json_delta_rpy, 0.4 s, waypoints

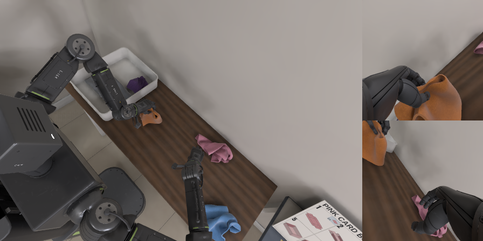R 494 -239 930, 15 7 -99, 90 41 17, 40, tips 12 13 104, 18 65 105, 3 65 105, -11 65 102, -24 68 92. L 505 83 950, 34 0 -94, -94 2 -34, 8, tips 15 -32 102, 18 -53 105, 3 -52 104, -11 -50 103, -23 -50 92. Base. Camera 188 -304 1828, 40 24 -89, 70 -70 13

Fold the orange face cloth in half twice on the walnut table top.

{"right": {"position": {"x": 0.0, "y": 0.7, "z": 0.2}, "thumb": {"thumb_x": 0.2, "thumb_y": 0.3, "thumb_z": 0.0}, "index": {"index_x": -0.1, "index_y": 0.3, "index_z": 0.0}, "middle": {"middle_x": 0.1, "middle_y": 0.2, "middle_z": 0.0}, "ring": {"ring_x": 0.0, "ring_y": 0.3, "ring_z": 0.0}, "little": {"little_x": 0.1, "little_y": -0.9, "little_z": -0.8}}, "left": {"position": {"x": 8.3, "y": 53.6, "z": 57.5}, "rotation": {"roll": -0.4, "pitch": -3.7, "yaw": -4.2}, "grip": 0.01, "thumb": {"thumb_x": -1.3, "thumb_y": -7.7, "thumb_z": -2.7}, "index": {"index_x": -0.2, "index_y": 6.6, "index_z": -2.0}, "middle": {"middle_x": 0.2, "middle_y": 2.2, "middle_z": -0.8}, "ring": {"ring_x": 0.1, "ring_y": 0.8, "ring_z": -0.3}, "little": {"little_x": 0.1, "little_y": 0.1, "little_z": 0.0}}, "base": {"forward": 0.0, "left": -0.1, "turn_left": 0.0}}
